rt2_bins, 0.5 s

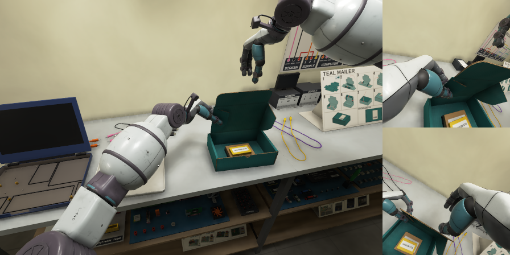R 861 -25 339, 1 0 -100, 100 0 1, 50, tips 22 23 153, 29 93 155, 6 93 154. L 870 93 157, -6 -82 -57, -100 8 -1, 3, tips 21 -38 157, 29 -60 148, 8 -62 147. Base. Camera 249 325 586, 80 -16 -58, -21 -98 -2

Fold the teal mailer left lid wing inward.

0 128 128 128 128 128 128 147 128 128 128 128 128 128 128 128 128 135 128 124 128 128 128 255 128 128 128 128 134 126 128 127 131 128 128 128
